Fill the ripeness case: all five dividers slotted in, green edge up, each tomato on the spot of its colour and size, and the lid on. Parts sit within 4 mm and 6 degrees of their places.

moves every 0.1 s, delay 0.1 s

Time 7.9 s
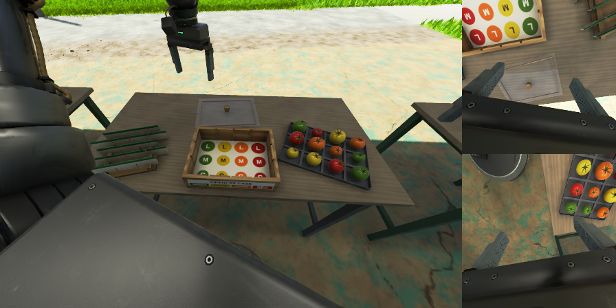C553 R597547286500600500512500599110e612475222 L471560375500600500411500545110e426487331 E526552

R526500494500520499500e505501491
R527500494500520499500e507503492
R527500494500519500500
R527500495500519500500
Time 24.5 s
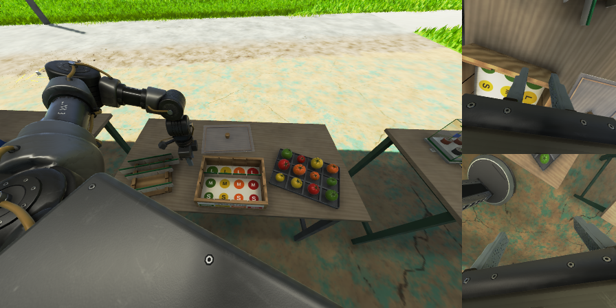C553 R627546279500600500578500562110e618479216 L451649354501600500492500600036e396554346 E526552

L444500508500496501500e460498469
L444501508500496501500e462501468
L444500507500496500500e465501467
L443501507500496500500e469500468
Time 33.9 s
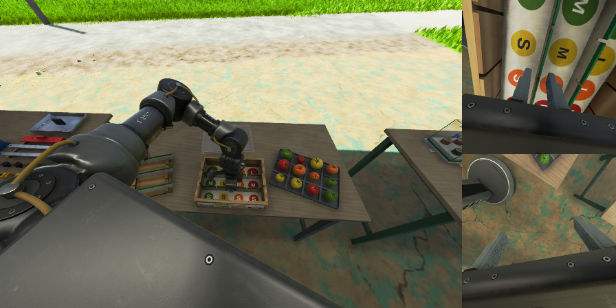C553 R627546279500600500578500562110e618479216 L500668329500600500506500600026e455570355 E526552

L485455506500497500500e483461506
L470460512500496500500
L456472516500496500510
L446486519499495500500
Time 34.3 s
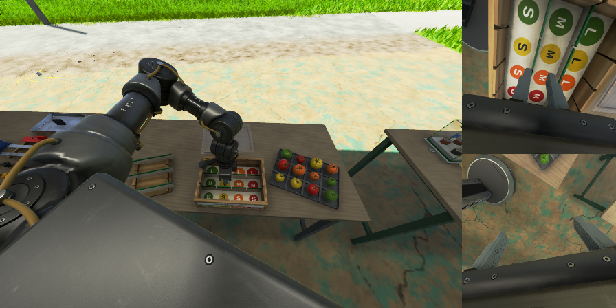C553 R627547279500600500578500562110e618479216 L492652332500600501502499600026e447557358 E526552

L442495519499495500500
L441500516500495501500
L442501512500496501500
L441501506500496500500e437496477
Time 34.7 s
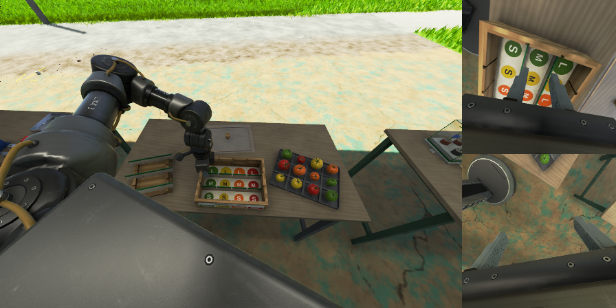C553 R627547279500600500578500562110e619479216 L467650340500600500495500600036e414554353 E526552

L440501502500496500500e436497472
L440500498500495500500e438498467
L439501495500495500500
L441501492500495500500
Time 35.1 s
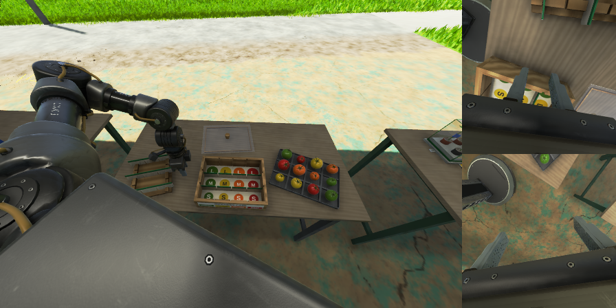C553 R627546279500600500578500562110e618479216 L442650340500600500488500599036e388553340 E526552

L441501489500496501500
L442500486500496501500
L443500484501496500500
L445501483501496500500
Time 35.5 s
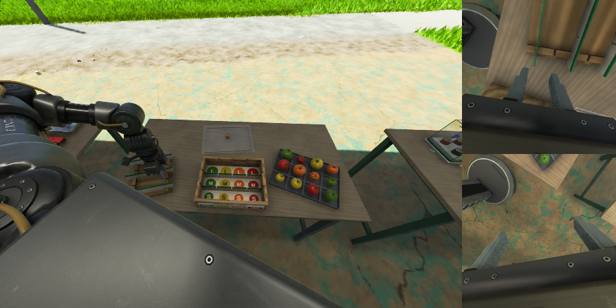C553 R627547279500600500578500562110e618479216 L419650335500600500483500598036e366555319 E526552

L449501482500496501500
L461501485500497501500
L474501490500497500500
L488500496
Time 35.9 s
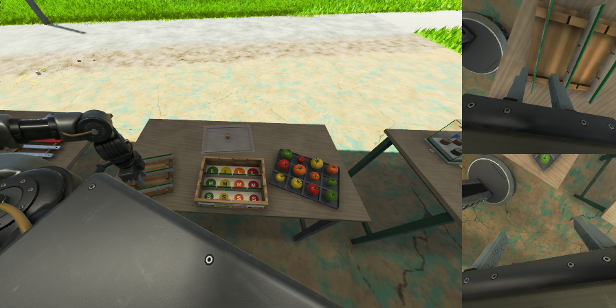C553 R627546279500600500578500562110e619479216 L402651330500600500478500598036e356556301 E526552

hold
hold
hold
hold
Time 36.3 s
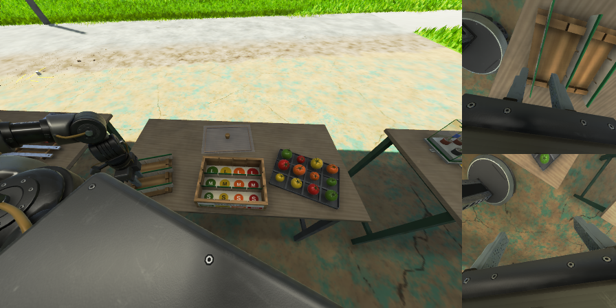C553 R627547279500600500578500562110e618479216 L401650329500600500477500597036e355556299 E526552

L500509500
L500519500
L500529500
L500534500500500501484
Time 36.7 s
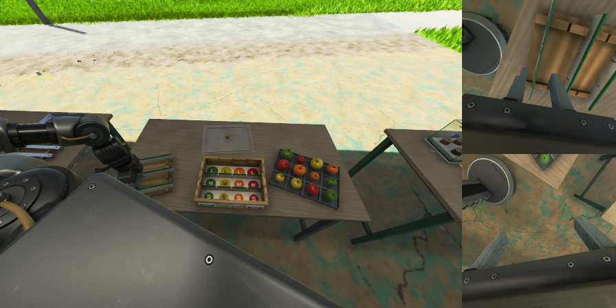C553 R627547279500600500578500562110e618479216 L401657330500600500478500597036e356556303 E526552

L500535500
L500532500
L500527500
L500521499
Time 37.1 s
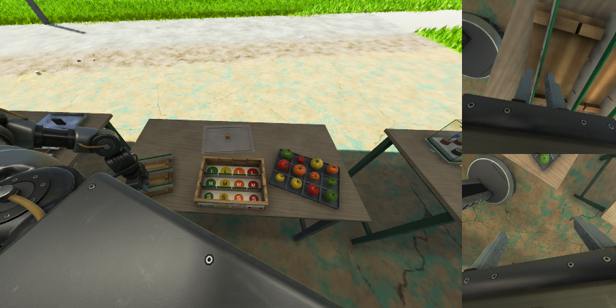C553 R627547279500600500578500562110e618479216 L401669329499600500478500597020e360557309 E526552

L500511499
L500504500
hold
L500500500500501499480
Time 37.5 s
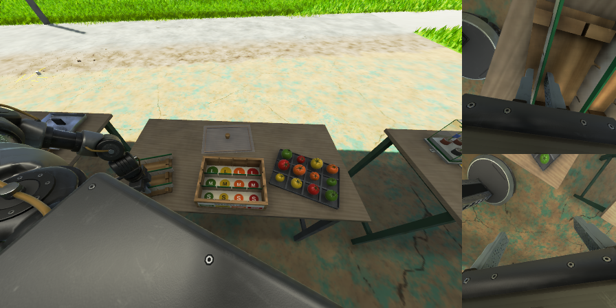C553 R627547279500600500578500562110e618479216 L401674329499600500477500597020e362558313 E526552

hold
L500499500500500500500
hold
hold
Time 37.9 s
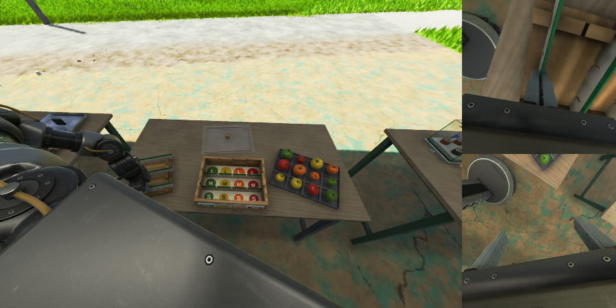C553 R627547279500600500578500562110e618479216 L401673329500600500478500598003e362558313 E526552

hold
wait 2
L500490499
L500479499
L500467500
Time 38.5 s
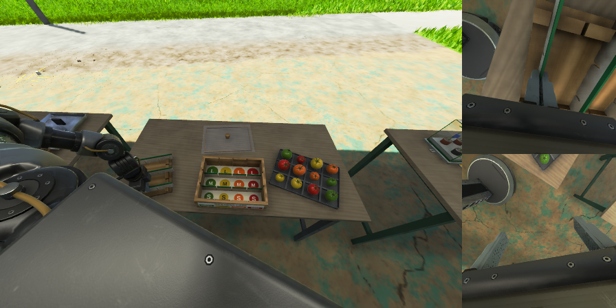C553 R627547279500600500578500562110e618479216 L401671329500600500478500598003e360557310 E526552

L501459500500501500500
L504461501500508500500
L510468503499515500500
L518476507499519501500
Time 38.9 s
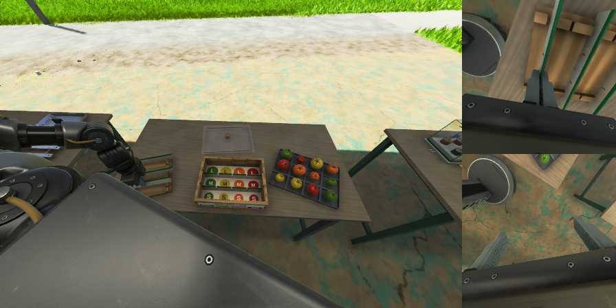C553 R627547279500600500578500562110e618479217 L402656330500600501485499599003e357555304 E526552

L524483510500519501500
L528490512500519500500
L530494511499520500500
L531497511500520500500
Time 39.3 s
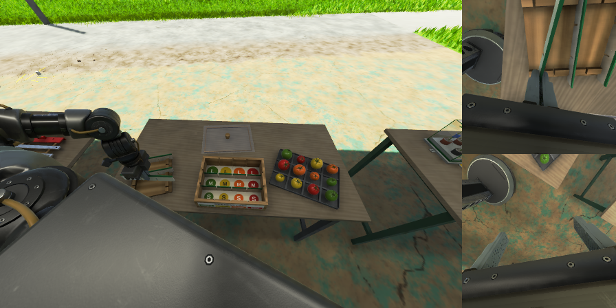C553 R627547279500600500578500562110e618479216 L412650333500600500511500599003e363555314 E526552

L531499511500519500500
L531500511500519500500
L531500510500520500500
L531500509500520499500
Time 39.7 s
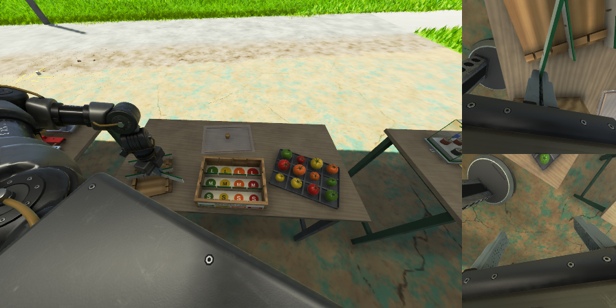C553 R627547279500600500578500562110e618479216 L424649338499600500538500592003e373556327 E526552

L531500508500519499500
L531500507500519500500e528499527
L532500506500519500500e531497527
L532500505500519500500
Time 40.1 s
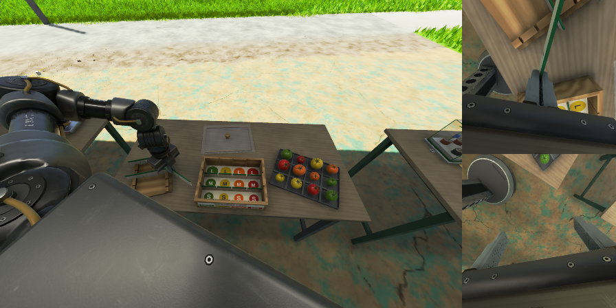C553 R627546279500600500578500562110e618479216 L436649340500600500559500581003e381556335 E526552

L532500503500519500500
L532500501500519500500
L532499500500519500500
L532499498500519499500
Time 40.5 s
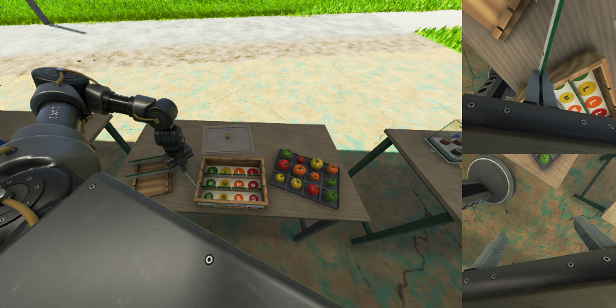C553 R627547279500600500578500562110e618479216 L448650342500600500579500562003e394556344 E526552

L533500497500520499500
L532500496500520500500
L532501495500519500500
L532501496500519500500e537499513
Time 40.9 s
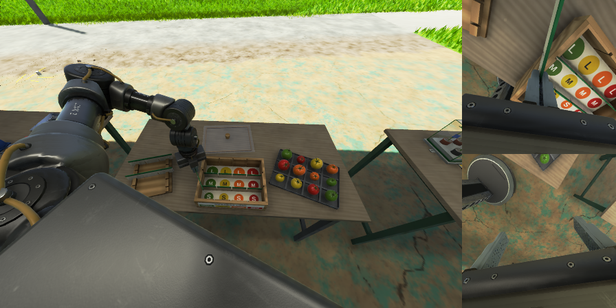C553 R627547279500600500578500562110e618479216 L462650341500600500593500538003e407557351 E526552

L532502496500519500500
L532503498500520500500
L531505498500519500500
L526505500500516499500
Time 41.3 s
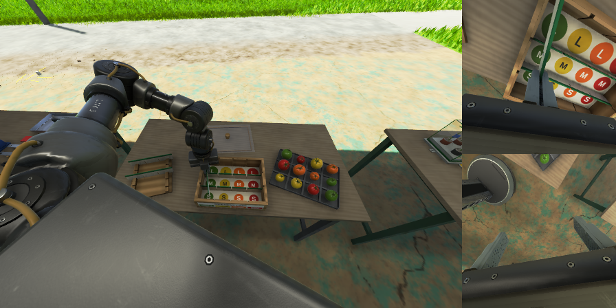C553 R627547279500600500578500562110e618479216 L476651339500600500600500508003e426558356 E526552

L520505501500512499500
L511503501
L504501500501502500500
hold
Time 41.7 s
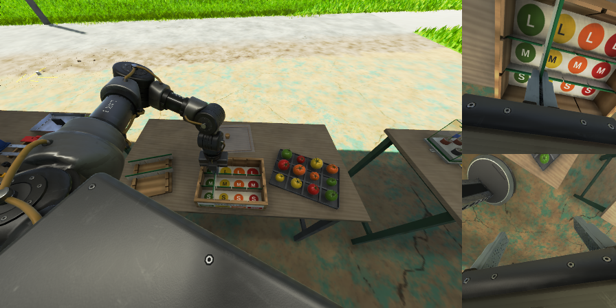C553 R627547279500600500578500562110e618479216 L483652339500600500600500494003e431559357 E526552

hold
hold
L500505500
L500510501
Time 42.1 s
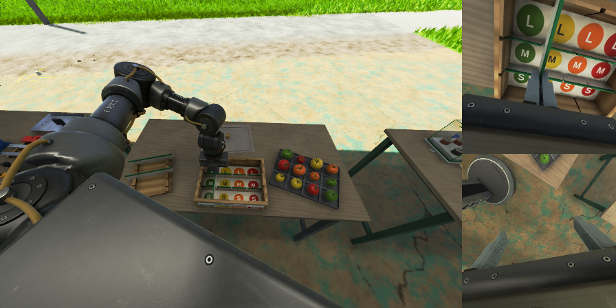C553 R627547279500600500578500562110e618479216 L483653339500600501600500494003e431559357 E526552

L499513501
L499514501
L499518500
L500521499
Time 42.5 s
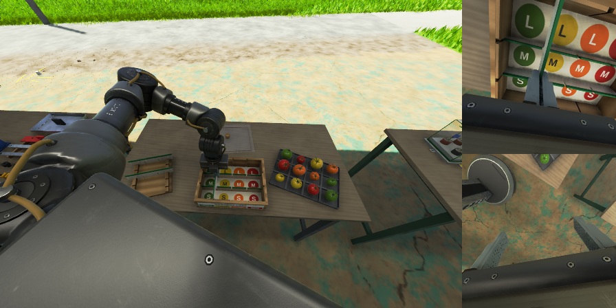C553 R627547279500600500578500562110e618479216 L483658339500600501600500494003e431562357 E526552

L500523500
L500523500
L500521500e504512498
L500518500
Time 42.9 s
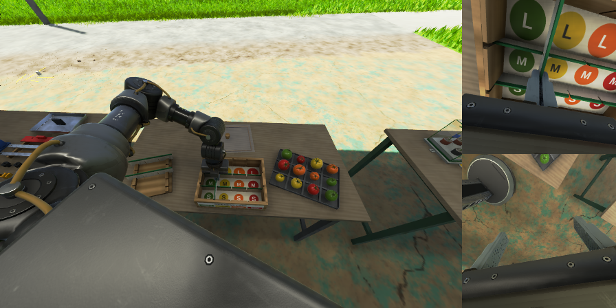C553 R627547279500600500578500562110e618479216 L483668339500600500600500494003e432570356 E526552

L500515500
L500513500
L500508500
hold
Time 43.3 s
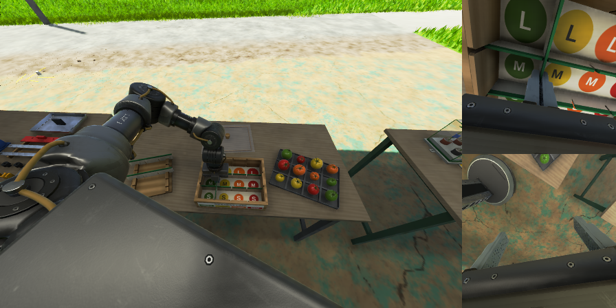C553 R627547279500600500578500562110e618479216 L483674339500600500600500494003e433573355 E526552

hold
L500500500500501500524
hold
L500500500500500500500
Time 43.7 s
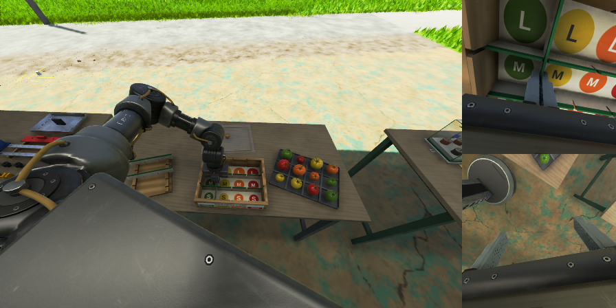C553 R627547279500600500578500562110e618479216 L483674339500600500600500493009e433573355 E526552

hold
hold
hold
L500495500
L500489500
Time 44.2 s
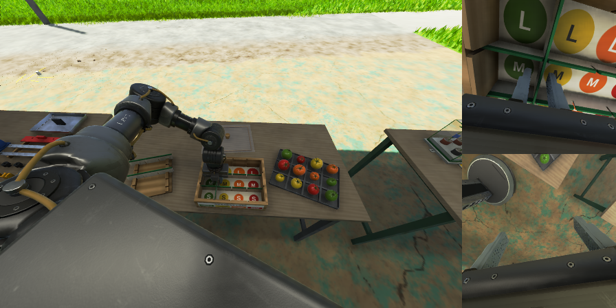C553 R627547279500600500578500562110e618479216 L483674339500600500600500494027e433573355 E526552

L500480500
L499472500500501500500
L495463500500508500500
L488458501500515500500
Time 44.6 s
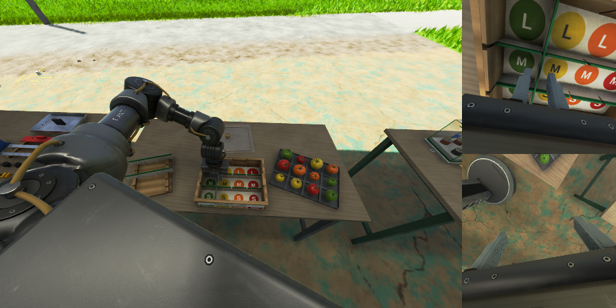C553 R627547279500600500578500562110e618479216 L483665339500600500600500492027e432568356 E526552

L474462503500519501500
L462472505500519501510e459474494
L453484505500519500500e451484487
L450493505499520500500e445491483
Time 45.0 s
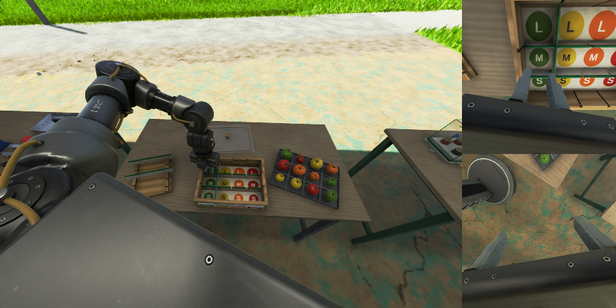C553 R627547279500600500578500562110e618479216 L469650341500600501593500464037e415556354 E526552

L449499506499520500500e446495479
L449501507500520500500
L449500507500520500500
L449501506500520501500
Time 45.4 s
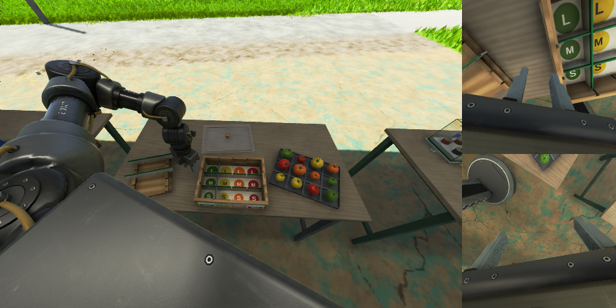C553 R627546279500600500578500562110e618478216 L448649344501600500580500439037e394554344 E526552

L449501506500519501500
L449501506500520500500
L448500506500520500500
L449500506500520500500e465497464
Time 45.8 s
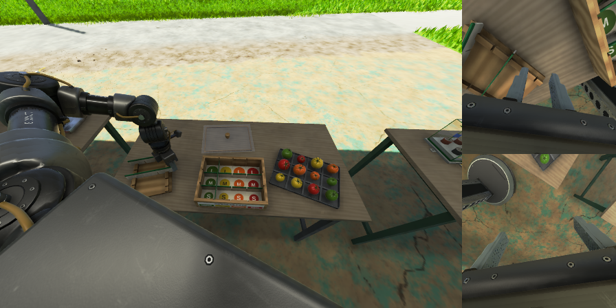C553 R627546279500600500578500562110e618479216 L428649347500600500560499420037e376554330 E526552

L449500506501520500500
L449501507501520500500
L450501506500519501500
L455500506500518501500
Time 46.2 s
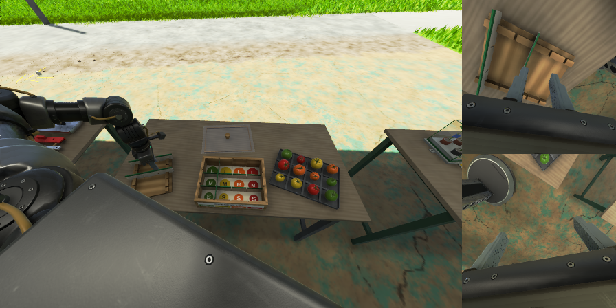C553 R627547279500600500578500562110e618479216 L410651349501600500540500408037e366554319 E526552

L465500505500515500500
L476501503500510500500
L488500501
L496500500500502501500
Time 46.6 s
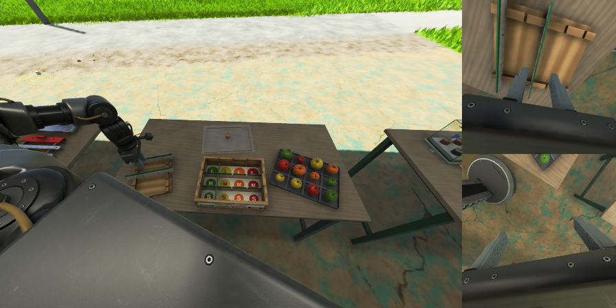C553 R627547279500600500578500562110e618479216 L397651351501600500522500403037e361555310 E526552

hold
hold
hold
L500508500
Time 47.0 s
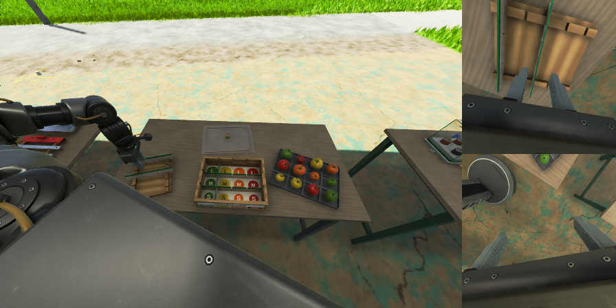C553 R627547279500600500578500562110e618479216 L396651351500600500522500402037e360555310 E526552

L500518500
L500529500
L500535501501499500484
L499535501
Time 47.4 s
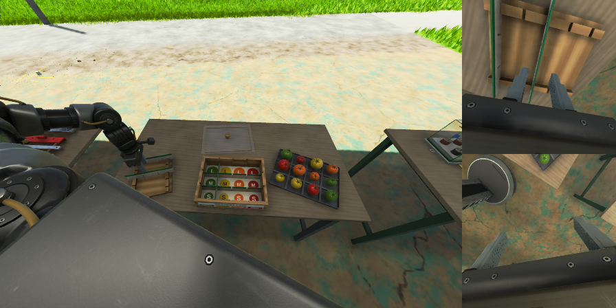C553 R627547279500600500578500562110e618479216 L396659351500600500522500402037e362556313 E526552

L500532500
L500526499
L500520499
L500511500
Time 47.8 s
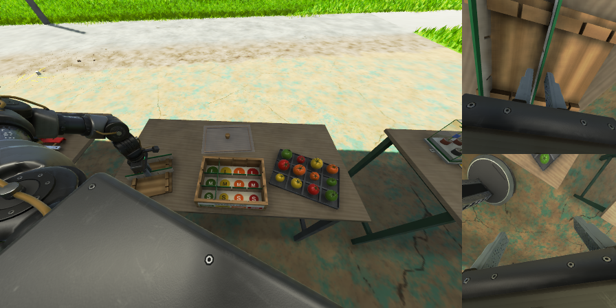C553 R627547279500600500578500562110e618479216 L396672351500600500523500403021e366558318 E526552

hold
hold
L500499500500500500480
hold
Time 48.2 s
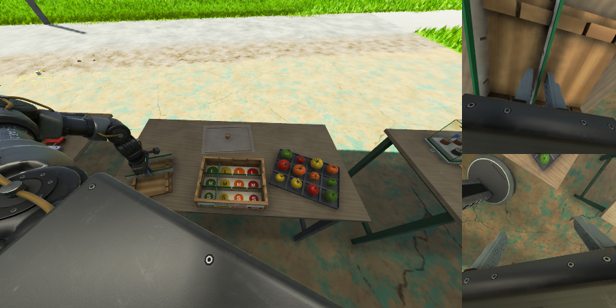C553 R627547279500600500578500562110e618479216 L396673351500600500523500403021e367559320 E526552

L501500500
hold
hold
hold
L500491500
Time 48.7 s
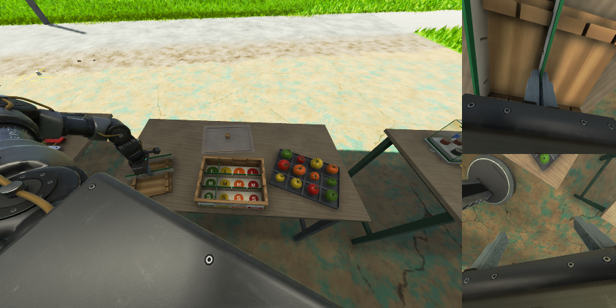C553 R627547279500600500578500562110e618479216 L396673351500600500523500403003e367559320 E526552

L500480500
L500466500
L502457499500499500500
L513455498500493500500
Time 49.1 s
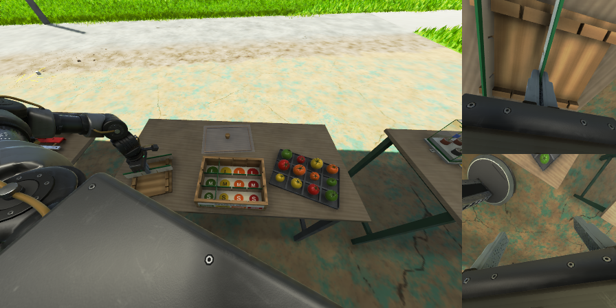C553 R627547279500600500578500562110e618479216 L396666351500600501523501403003e364557316 E526552

L527460497499486500500
L542472496499482500500
L553486495499480500500
L560495493499480500500
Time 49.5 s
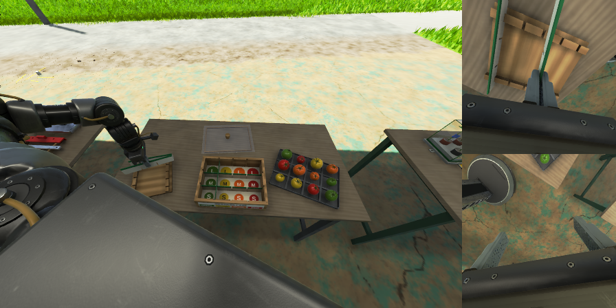C553 R627547279500600500578500562110e618479217 L406650350500600501538501407003e364555316 E526552

L560499493500480500500e535499543
L560500493500480500500
L559500493500480500500
L560500492500480499500
